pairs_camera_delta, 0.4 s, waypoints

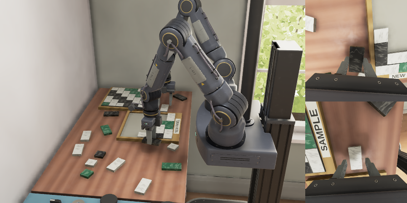R 65 7 1836, 2 90 44, 98 6 -16, 52. L -5 164 1497, 1 90 44, 36 -42 83, 39. Base. Camera 864, -2 -90 -44

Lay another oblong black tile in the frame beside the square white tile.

R: position x=+0 y=+0 z=+0 | L: position x=-5 y=-24 z=+14 rotation rx=-0.7 ry=+27.1 rz=+12.6 grip=-8
